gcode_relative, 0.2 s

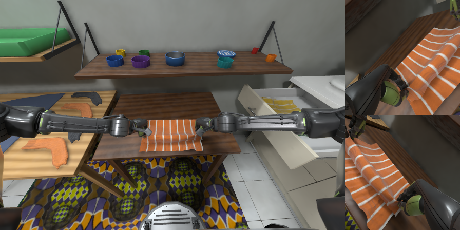R 477 -162 815, 4 2 -100, 93 36 4, 0, tips 15 43 124, 23 53 127, 4 52 126, -13 47 122, -28 49 109. L 481 136 813, 4 -2 -100, -96 27 -4, 0, tips 17 -33 124, 21 -46 124, 8 -48 126, -13 -47 122, -28 -49 109. Base. Head -2 45. Camera 104 -3 1335, 70 -2 -71, -3 -100 0

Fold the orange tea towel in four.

T1 G91 G1 X-5.5 Y1.6 Z-4.3
T2 G91 G1 X-5.2 Y2.1 Z-4.6
